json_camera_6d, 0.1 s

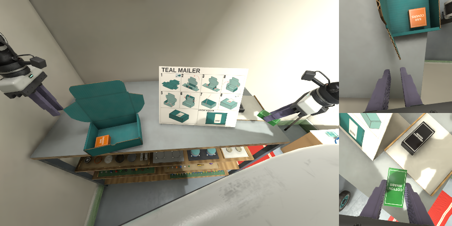R 469 16 524, -18 39 90, 83 -43 35, 39. L -472 -11 473, 1 69 73, 25 70 -66, 22. Base. Head -20 49. Camera 1324, 0 -66 -75
{"right": {"position": [0.469, 0.016, 0.524], "rotation": [-0.523, -0.814, 0.252, 0.834, -0.428, 0.349], "gripper": 0.039}, "left": {"position": [-0.472, -0.011, 0.473], "rotation": [0.968, -0.188, 0.169, 0.252, 0.704, -0.664], "gripper": 0.022}, "base": [0.000, 0.000, 0.000], "head": [-0.352, 0.850]}

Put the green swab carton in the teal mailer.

{"right": {"position": [0.409, 0.026, 0.509], "rotation": [-0.665, -0.722, 0.194, 0.712, -0.533, 0.457], "gripper": 0.031}, "left": {"position": [-0.473, -0.010, 0.474], "rotation": [0.968, -0.188, 0.169, 0.253, 0.703, -0.665], "gripper": 0.022}, "base": [0.000, 0.000, 0.001], "head": [-0.351, 0.850]}
